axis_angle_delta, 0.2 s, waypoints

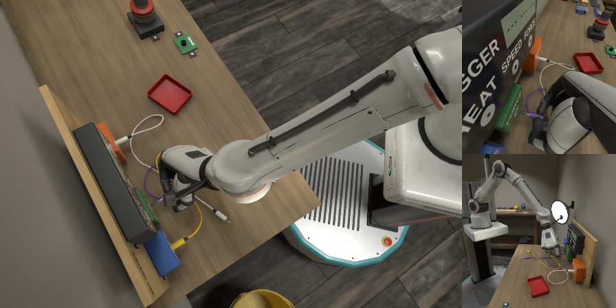R 686 286 37, 17 44 -88, 63 -74 -25, 0, tips 26 52 154, 26 80 157, 9 64 89, -14 62 79, -32 60 72. Base. Camera 574 400 745, -1 -34 -94, -97 -21 9

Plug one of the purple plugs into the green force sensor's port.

position: 0.5 0.5 0.0; rotation: -0.05 -0.07 1.00 0.1; gripper: 0.0; thumb: 0.1 0.8 -0.4; index: 0.1 -0.7 -0.3; middle: 0.0 0.0 0.0; ring: 0.0 0.0 0.0; little: 0.1 0.0 0.0
base: 0.0 0.0 0.0
